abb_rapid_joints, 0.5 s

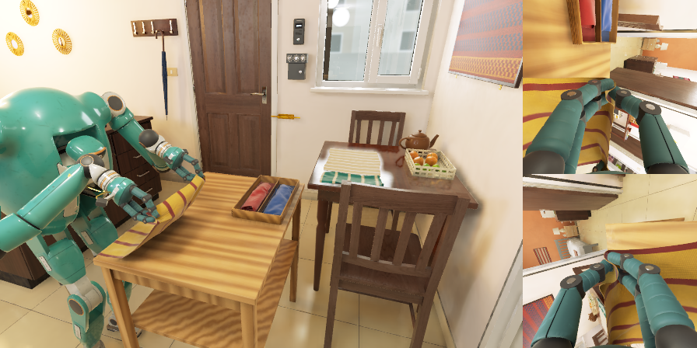R joints 44 35 -38 129 -1 -93 -122, 520 -129 936, 85 0 -53, -53 0 -85, 0, tips 0 -5 147, 12 5 147, -12 4 148. L joints 36 24 -27 132 -6 -93 -139, 513 134 948, 85 -1 -52, 52 0 85, 0, tips 0 6 146, 12 -3 146, -12 -3 148. Torso joints 461. Base. Camera 1051 -683 1356, -31 87 -39, 94 34 -1
T_ROB_R: MoveAbsJ [44.2,35.1,-38.2,129.3,-0.5,-93.2,-122.5], vmax, fine, tool0;
T_ROB_R: g_MoveTo 0.0;
T_ROB_R: Set_thumb [0.0,-4.9,146.7];
T_ROB_R: Set_index [11.5,4.9,147.3];
T_ROB_R: Set_middle [-11.5,4.0,147.8];
T_ROB_L: MoveAbsJ [36.3,23.6,-27.3,131.5,-6.5,-93.1,-138.6], vmax, fine, tool0;
T_ROB_L: g_MoveTo 0.0;
T_ROB_L: Set_thumb [0.0,5.8,146.0];
T_ROB_L: Set_index [11.5,-2.6,146.4];
T_ROB_L: Set_middle [-11.5,-3.1,147.9];
Set_torso [461.0];
Set_base [0.0,0.0,0.0];

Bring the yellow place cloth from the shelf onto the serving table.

T_ROB_R: MoveAbsJ [45.2,34.8,-38.7,120.8,-0.3,-85.6,-122.1], vmax, fine, tool0;
T_ROB_R: Set_thumb [0.0,9.6,139.5];
T_ROB_R: Set_index [11.5,-3.7,143.6];
T_ROB_R: Set_middle [-11.5,-7.5,142.2];
T_ROB_L: MoveAbsJ [37.1,24.1,-27.2,123.1,-5.7,-85.2,-137.4], vmax, fine, tool0;
T_ROB_L: Set_thumb [0.0,-6.7,140.2];
T_ROB_L: Set_index [11.5,4.7,143.2];
T_ROB_L: Set_middle [-11.5,7.9,143.0];
